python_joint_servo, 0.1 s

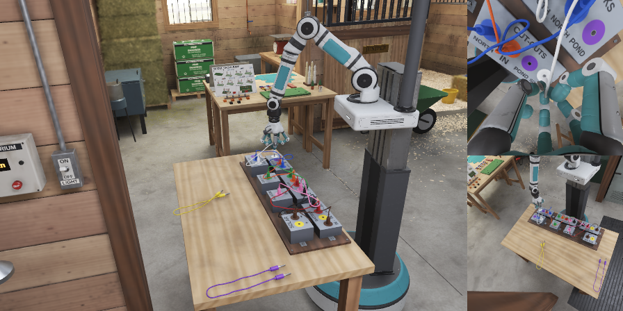R joints 19 43 119 1 18 69, 472 -141 106, 0 0 -100, 1 -100 0, 2, tips 0 -11 147, 26 -8 109, 6 7 147, -6 6 146, -26 -8 108. Torso joints 882. Base. Camera 694 1640 891, 0 -91 -42, -100 2 -5
arm.servo_j([0.334, 0.748, 2.071, 0.018, 0.322, 1.206])
arm.gripper.move(0.002)
arm.move_thumb(0.000, -0.011, 0.147)
arm.move_index(0.026, -0.008, 0.109)
arm.move_middle(0.006, 0.007, 0.147)
arm.move_ring(-0.006, 0.006, 0.146)
arm.move_little(-0.026, -0.008, 0.108)
torso.move(0.882)
base.move(0.000, 0.000, 0.000)

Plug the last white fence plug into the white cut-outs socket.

arm.servo_j([0.335, 0.750, 2.070, 0.018, 0.321, 1.205])
arm.gripper.move(0.000)
arm.move_thumb(0.000, -0.007, 0.144)
arm.move_middle(-0.006, -0.006, 0.136)
arm.move_ring(0.005, -0.004, 0.137)
arm.move_little(-0.026, -0.008, 0.109)
